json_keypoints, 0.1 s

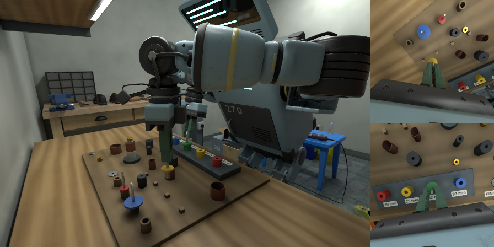R 398 -21 91, 24 0 -97, 5 -100 2, 16. L 594 178 132, 0 0 -100, -70 -71 0, 5. Base. Camera 780 526 308, -55 -80 -25, -82 57 -3
{"right": {"points": [369.4, -20.3, 207.7, 397.2, -2.9, 90.9, 398.9, -38.7, 91.5]}, "left": {"points": [594.0, 177.8, 252.1, 585.7, 169.1, 132.1, 603.2, 186.8, 132.2]}, "base": [0.0, 0.0, 0.000]}

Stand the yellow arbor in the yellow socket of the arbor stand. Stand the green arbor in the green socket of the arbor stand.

{"right": {"points": [370.8, -21.8, 232.7, 398.8, -4.7, 115.9, 400.1, -40.4, 116.5]}, "left": {"points": [548.6, 149.5, 256.1, 541.2, 142.1, 136.2, 555.5, 156.5, 136.1]}, "base": [-0.1, 0.0, 0.000]}
